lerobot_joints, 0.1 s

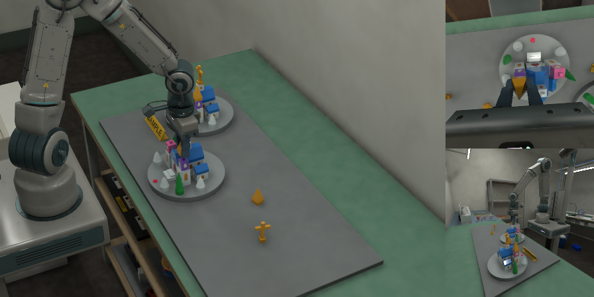R joints -42 19 -49 130 24 39 -24, 430 8 971, 0 0 -100, 0 100 0, 24. Torso joints 542. Base. Camera -89 -1307 2052, 35 71 -61, 90 -44 0
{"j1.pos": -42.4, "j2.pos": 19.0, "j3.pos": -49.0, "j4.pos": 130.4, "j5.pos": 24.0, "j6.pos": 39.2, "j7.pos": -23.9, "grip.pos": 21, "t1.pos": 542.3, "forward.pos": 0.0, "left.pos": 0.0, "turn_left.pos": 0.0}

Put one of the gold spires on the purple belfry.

{"j1.pos": -42.0, "j2.pos": 19.2, "j3.pos": -48.6, "j4.pos": 130.6, "j5.pos": 24.6, "j6.pos": 38.7, "j7.pos": -24.4, "grip.pos": 0, "t1.pos": 542.3, "forward.pos": 0.0, "left.pos": 0.0, "turn_left.pos": 0.0}
